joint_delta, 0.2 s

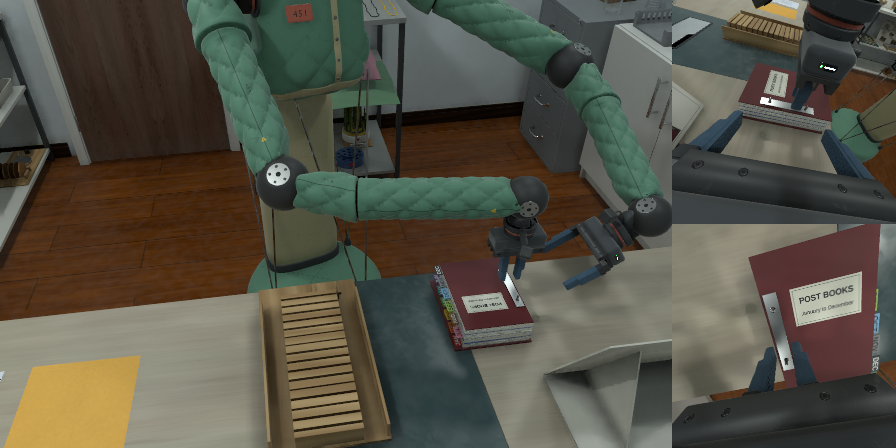R joints 58 3 -72 71 55 -93 77, 809 197 94, 0 -1 -100, -26 -97 1, 23. L joints 58 44 -71 67 129 -78 83, 857 283 127, -23 -81 -54, -96 27 0, 110. Torso joints 779. Base. Camera 1575 -504 1012, -74 28 -62, 38 92 -3

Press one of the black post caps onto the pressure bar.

R514529506556521470520500 L500500500501500500501500 B500500500
